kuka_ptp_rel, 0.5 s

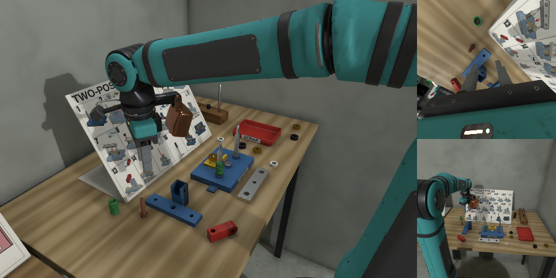R joints 16 -10 115 0 75 126, 526 -136 131, 0 0 -100, 62 -78 0, 38. Camera 245 383 530, 20 -84 -51, -97 -24 1

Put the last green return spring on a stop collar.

PTP_REL {A1 -5.39, A2 5.15, A3 0.12, A4 -0.12, A5 -4.94, A6 4.07}
